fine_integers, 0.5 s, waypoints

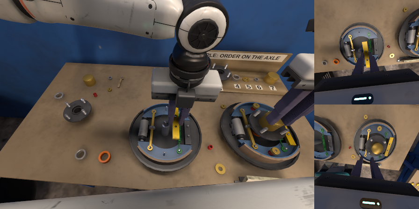R 292 -333 200, -11 1 -99, -15 -99 0, 28. L 329 -73 165, -1 1 -100, -13 -99 -1, 17. Base. Head -4 54. Camera 143 -6 506, 58 -4 -81, -7 -100 0
29244,-33281,19975,-31229,2366,1798,2773,32933,-7299,16453,-31287,2033,142,1708,0,0,0,-738,9473

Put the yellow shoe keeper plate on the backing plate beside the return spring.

29250,-33262,19964,-31214,2367,1804,2773,33007,-12421,10731,-31360,2287,-38,0,0,2,2,-743,9472
